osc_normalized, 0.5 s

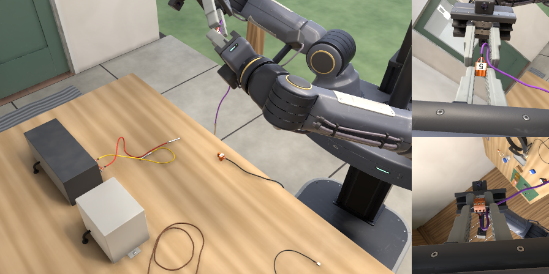R 466 -293 394, 64 73 -24, -52 19 -83, 25. L 490 -277 383, -35 -94 0, -51 19 -84, 14. Camera 1014 139 767, -55 -46 -69, -64 77 0

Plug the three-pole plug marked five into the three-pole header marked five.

[0.003, -0.002, -0.001, 0.000, 0.000, 0.000, 1.00, 0.000, 0.000, 0.000, 0.000, 0.000, 0.000, 1.00]
